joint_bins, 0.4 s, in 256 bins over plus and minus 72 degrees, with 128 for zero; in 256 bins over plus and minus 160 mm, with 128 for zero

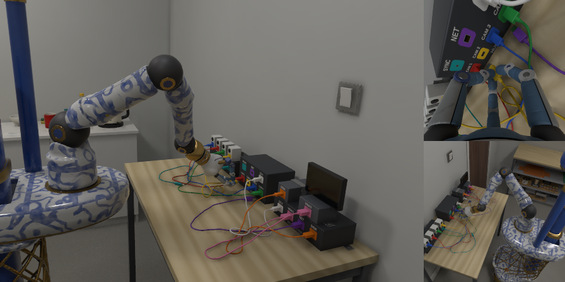R joints 36 54 45 125 27 -44 129, 614 23 54, 76 1 -65, -65 -2 -76, 7, tips 0 -7 142, 14 4 145, -14 4 145. Torso joints 512. Base. Camera 59 -1050 547, 38 88 -27, 92 -39 4

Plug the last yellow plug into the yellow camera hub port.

125 133 126 119 129 131 125 0 128 128 128 128 128 128 128 128 128 128 128 128 128
